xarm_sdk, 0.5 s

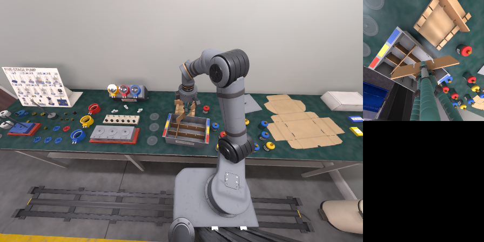R 522 134 153, 0 -1 -100, 97 -23 0, 8. Base. Head 0 54. Camera 12 169 765, 58 0 -81, 0 -100 0
arm.set_servo_cartesian([521.5, 133.7, 152.8, -179.9, 0.4, 76.8])
arm.set_gripper_position(53)
base.move(0.0, 0.0, 0.0)
head.move(0.0, 54.4)

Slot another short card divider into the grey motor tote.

arm.set_servo_cartesian([481.5, 130.9, 150.9, -179.5, 0.4, 98.1])
arm.set_gripper_position(1)
head.move(-0.1, 54.4)
